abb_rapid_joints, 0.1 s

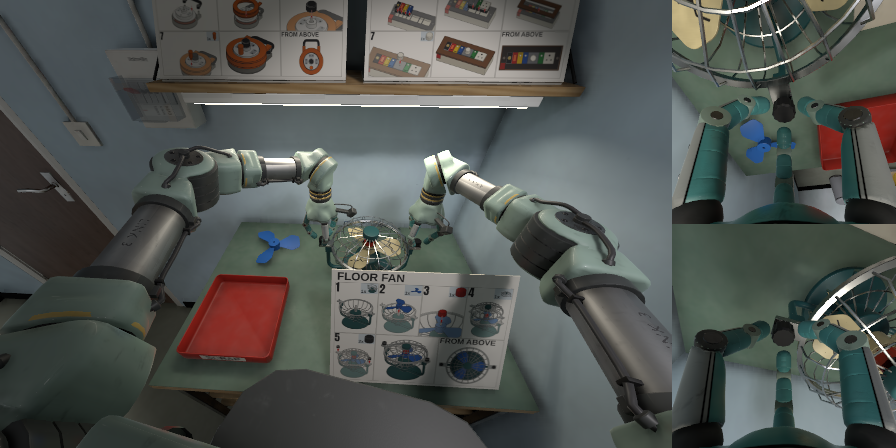R joints 86 11 -88 46 -127 106 95, 655 -120 1044, 0 0 -100, 6 100 0, 35, tips 0 -26 146, 22 13 147, -22 12 146. L joints 95 25 -108 73 -108 91 -134, 600 174 1044, 0 0 -100, -89 -46 0, 35, tips 0 25 147, 22 -13 147, -23 -13 146. Torso joints 497. Base. Head 13 41. Camera 111 19 1540, 74 17 -66, 22 -98 0
T_ROB_R: MoveAbsJ [85.9,10.7,-88.4,45.7,-127.4,106.4,94.7], vmax, fine, tool0;
T_ROB_R: g_MoveTo 34.9;
T_ROB_R: Set_thumb [0.0,-25.5,146.2];
T_ROB_R: Set_index [21.9,13.0,146.8];
T_ROB_R: Set_middle [-22.1,12.5,146.4];
T_ROB_L: MoveAbsJ [95.3,25.2,-108.2,72.7,-107.8,90.9,-133.9], vmax, fine, tool0;
T_ROB_L: g_MoveTo 35.2;
T_ROB_L: Set_thumb [0.0,25.1,147.0];
T_ROB_L: Set_index [22.1,-13.0,146.8];
T_ROB_L: Set_middle [-22.7,-12.9,146.4];
Set_torso [496.8];
Set_base [0.0,0.0,0.0];
Set_head [12.8,40.7];

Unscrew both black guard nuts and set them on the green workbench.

T_ROB_R: MoveAbsJ [85.0,10.6,-87.2,45.5,-128.7,106.4,106.2], vmax, fine, tool0;
T_ROB_R: g_MoveTo 26.1;
T_ROB_R: Set_thumb [0.0,-22.0,146.2];
T_ROB_R: Set_index [17.6,10.3,146.8];
T_ROB_R: Set_middle [-18.5,10.9,146.4];
T_ROB_L: MoveAbsJ [95.3,24.9,-109.1,72.6,-106.9,89.7,-145.8], vmax, fine, tool0;
T_ROB_L: g_MoveTo 25.4;
T_ROB_L: Set_thumb [0.0,20.3,147.0];
T_ROB_L: Set_index [17.8,-10.4,146.8];
T_ROB_L: Set_middle [-19.1,-11.0,146.4];
Set_base [-0.2,0.0,0.0];
Set_head [12.7,40.7];
